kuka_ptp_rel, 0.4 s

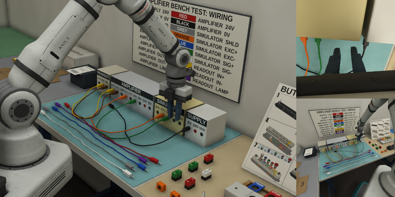R joints 35 37 100 -1 43 -17, 507 -323 89, -1 -2 -100, -30 -95 2, 20. Torso joints 539. Base. Camera -719 -658 700, 86 31 -40, 35 -94 4

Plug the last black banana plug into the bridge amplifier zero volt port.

PTP_REL {A1 -8.10, A2 -1.73, A3 3.24, A4 -2.00, A5 -2.46, A6 -6.08}
